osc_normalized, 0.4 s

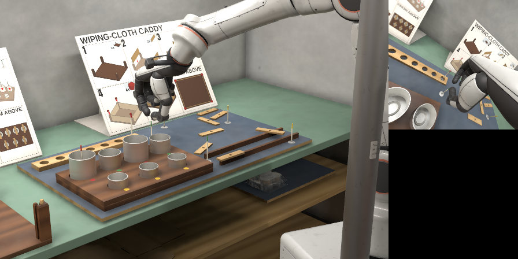R 595 355 887, 10 3 -99, 95 29 11, 3, tips 24 49 154, 25 85 157, 9 61 105, -14 57 94, -30 56 85. Base. Camera -908 773 1413, 89 -32 -34, -34 -94 -1

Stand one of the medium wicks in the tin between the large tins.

[-0.001, 0.002, -0.013, 0.000, 0.000, 0.000, 0.96, 0.000, 0.000, 0.000, 0.000, 0.000, 0.000, 0.000, 0.000, 0.000, 0.000, 0.000, 0.000, 0.000, 0.000, 0.000, 0.000, 0.000, 0.000]
